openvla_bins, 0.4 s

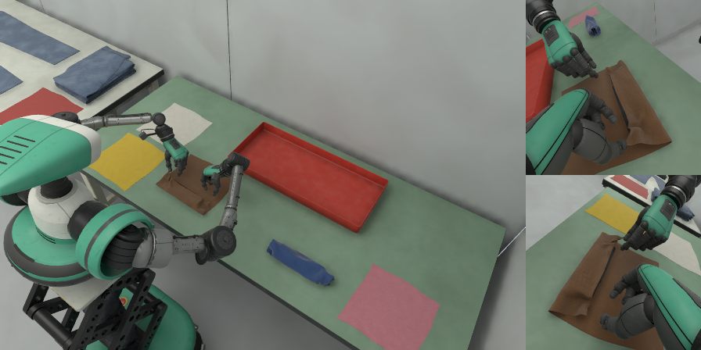R -208 59 1564, -16 77 62, -79 -47 39, 16, tips 16 25 124, 15 68 125, 6 44 75, -10 41 66, -22 39 59. L -361 -15 1624, -17 78 60, -84 -44 33, 16, tips 15 -25 124, 15 -69 125, 6 -44 74, -10 -41 66, -21 -39 59. Base. Camera 1274, 3 -65 -76

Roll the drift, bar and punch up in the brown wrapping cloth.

146 109 141 150 134 113 41 128 128 128 128 128 128 128 128 128 128 128 128 128 128 128 145 106 144 151 139 115 42 128 128 128 128 128 128 128 128 128 128 128 128 128 128 128 128 128 128
